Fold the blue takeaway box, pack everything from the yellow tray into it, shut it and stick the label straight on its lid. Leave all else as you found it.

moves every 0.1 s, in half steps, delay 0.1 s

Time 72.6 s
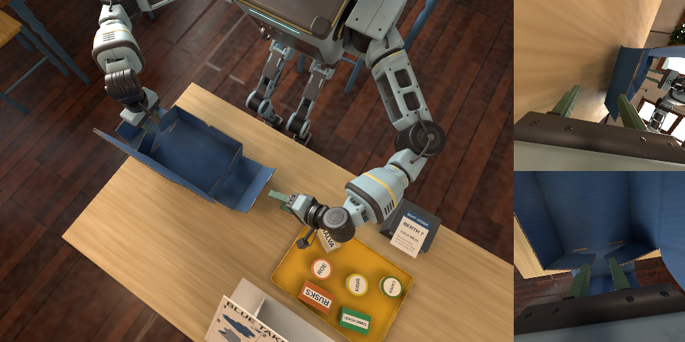C571 R411719370500600499448499414035e397669445 L510726308431557545453418531067e605686337

hold
hold
hold
hold
hold
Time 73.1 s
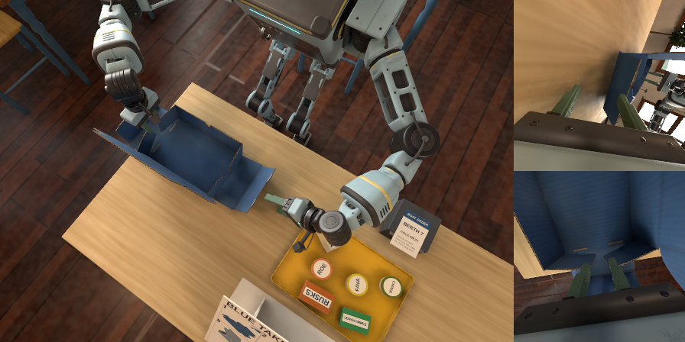C571 R411719370500600499448499414035e397669445 L509727307431557545452418532067e601686336

L496502498
hold
hold
hold
R500522500502500499487
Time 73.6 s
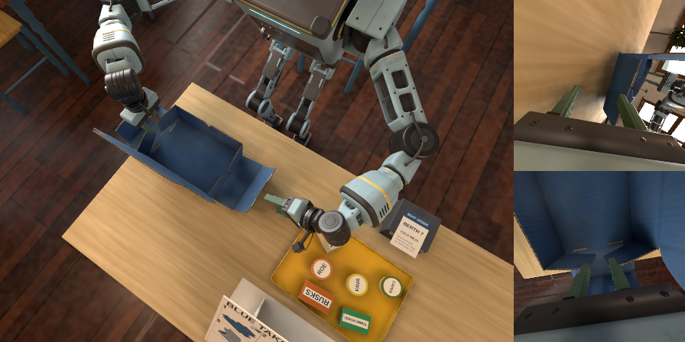C571 R411719370500600499448499415035e397669445 L509727307431557545452418532067e601686336

hold
hold
hold
hold
hold
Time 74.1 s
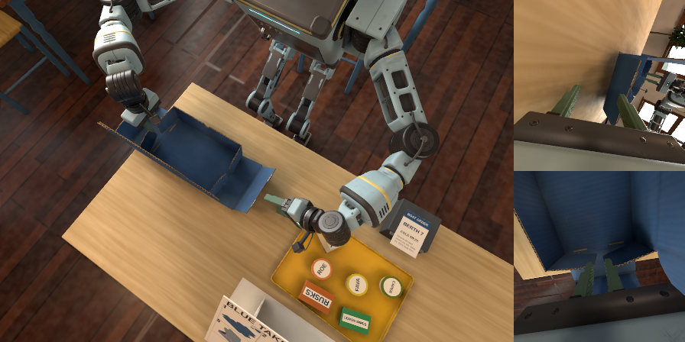C571 R411720370500600499448499414021e397670445 L509727307431557545452418532067e601686336

L489508512496500493500
L474514526492500488500
L458512534496500490500
L451506534
L449500532502500503500
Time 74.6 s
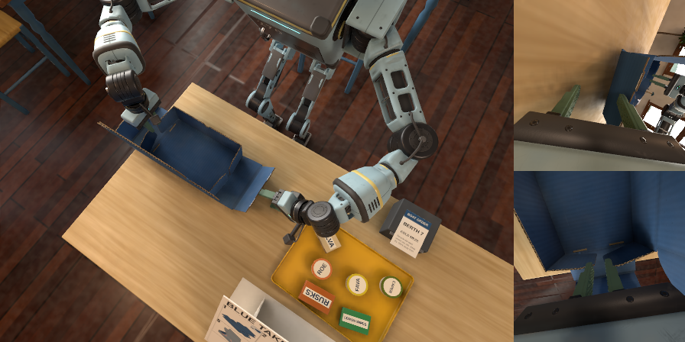C571 R411720370500600499448499415021e397670445 L502729313435563543447422534067e600686336

L453496527505500508500
L455496526508500512500
L458498524508500512500e486512500
L474502514504500507500
hold
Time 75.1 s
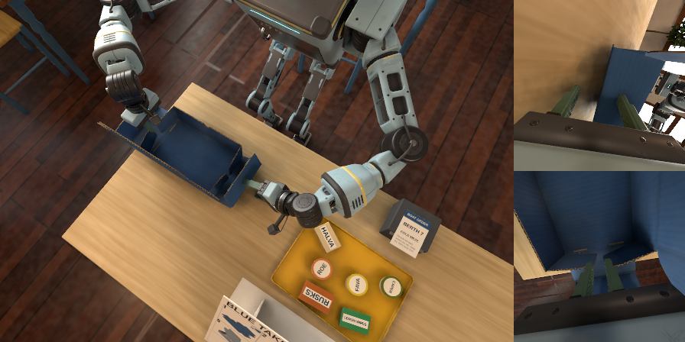C571 R411720370500600499448499415021e397670445 L491728320430555545454416530067e595689335

L498504501500500500500
hold
L495502503
L475498513
L458492524
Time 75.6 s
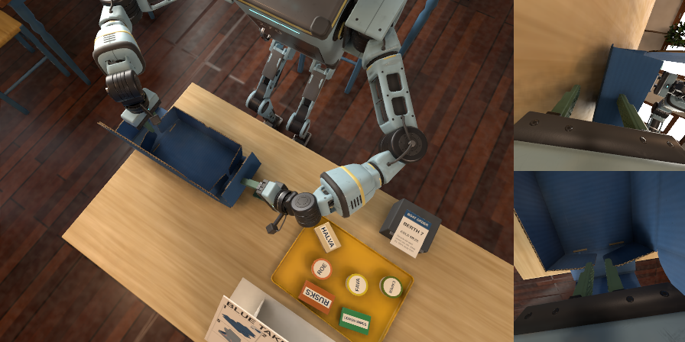C571 R411720370500600499448499415021e397670445 L490728321429554545455416529067e595689335

L460486523498500497500
L470480519
L475476516498500497500
L476476515497500495500
L472480516495500492500
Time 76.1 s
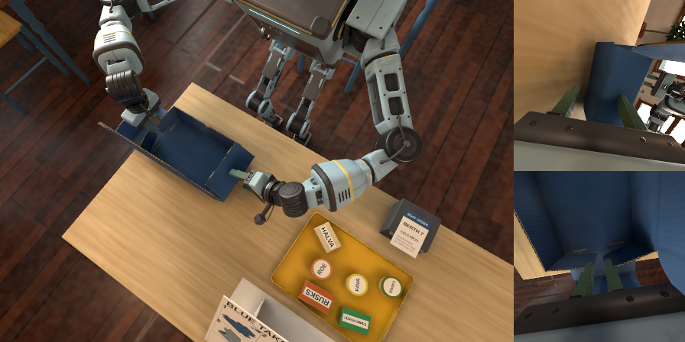C571 R411720370500600499448499415021e397670445 L482722326430556545453417530067e590687334

L469484518492500488500e472470489
L464486521491502487500e465466489
L462488522490500485500
L458494524488500481500
L458498524485500476500
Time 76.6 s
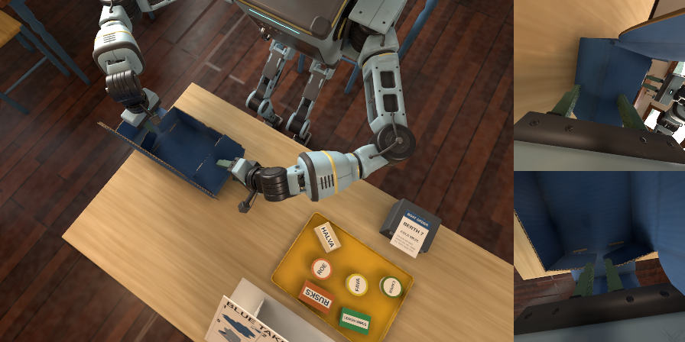C571 R411720370500600499448499415021e397670445 L473718332437567540444426537067e583680332

L471502518484500472500
L485506510482500469500
L492510503480500468500
L494512502480500468500e451456505
L495514503482500469500e443458508
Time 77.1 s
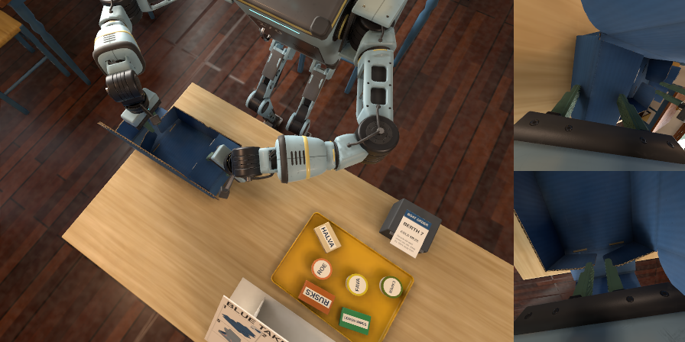C571 R411720370500600499448499415021e397670445 L468719335458587527427451547067e568670331

L497514502482500469500
L497516499480500468500
L499518498480500468500
L502520499480500468500
L505520497481500470500
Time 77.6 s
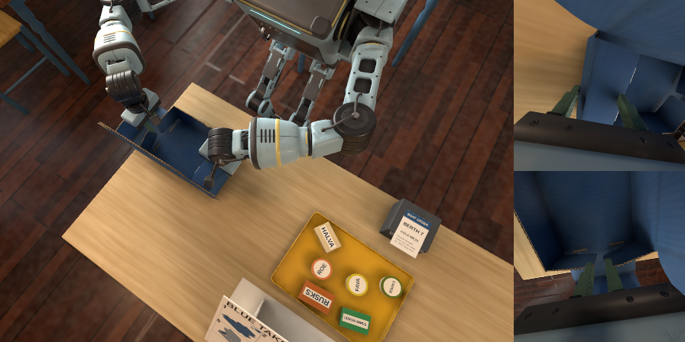C571 R411720370500600499448499415021e397670445 L468723335486599509417483554067e554661334

L502514496488500481500
hold
L501502497499500498500
hold
hold
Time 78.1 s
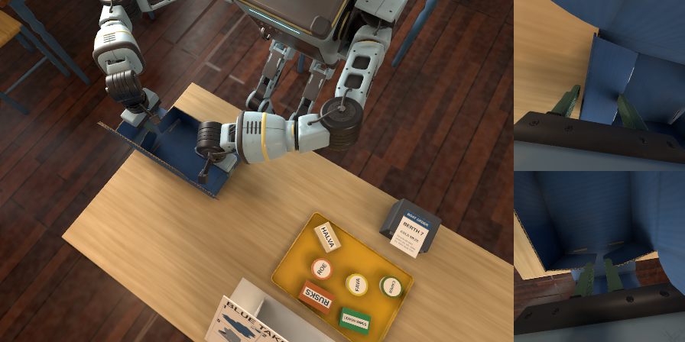C571 R411720370500600499448499415021e397670445 L469725335497600502416496554067e546659337

L504518495498500497466
L507536493496500493500
L509546492
L507546493e499518498
L502534499e497510499
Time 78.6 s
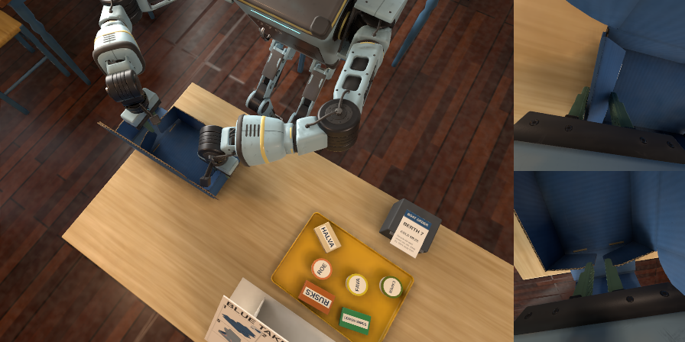C571 R411720370500600499448499415021e397670445 L471731333500600500416500554034e546661337

hold
hold
hold
L510504494500500500490
L517502489500500500490
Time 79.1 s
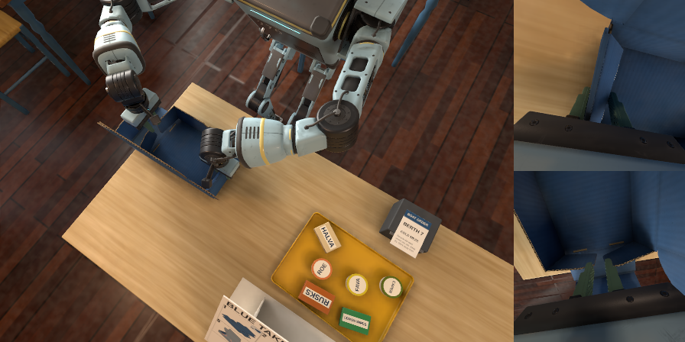C571 R411720370500600499448499415021e397670445 L471734333500600500416500554034e546662337

L514500489500500500490
L506500494500500500490
L502500496500500500490
L501500497502500499491
L497500499502500499492
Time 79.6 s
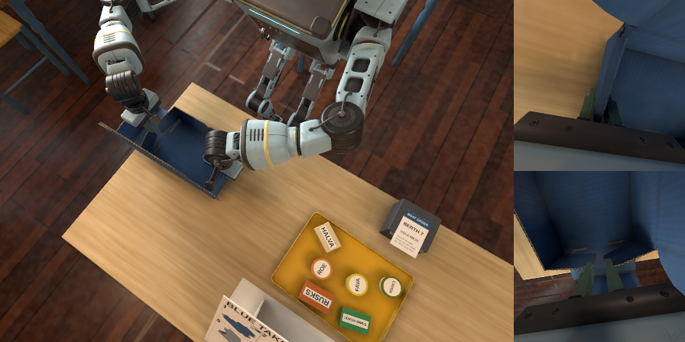C571 R412720370500600499448499414022e397670445 L473734332500600499416500554013e548662336

L496500500500500500494
L495500503501500502495
hold
hold
hold
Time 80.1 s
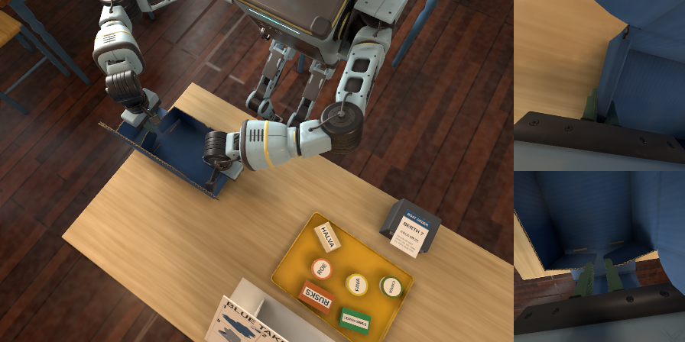C571 R412720370500600499448500414021e397670445 L474734331501600499416501554008e548662336

hold
R491460508501508497540
R483414514500520493540
R467414523498536485540e485464533
R458454534499552479500
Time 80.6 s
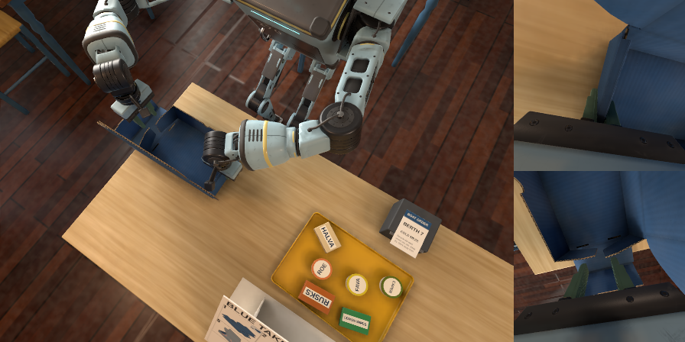C571 R409709372504600499440501420049e396667446 L473734332500600500416500554008e548662336

R448478538497560476500
R450490537497560473500
R451492534499560472500
R454496532501558471500
R454500529504556469500
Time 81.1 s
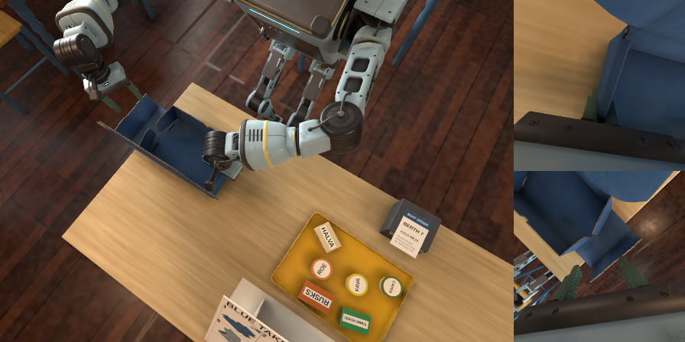C571 R396704382524596489409518463067e391667461 L473734332500600500416500554008e548662336

R458504527506554465500e491510539
R462508522507552462500e494510535
R462510519506550461500
R466514517506548458500
R468522516507546455500
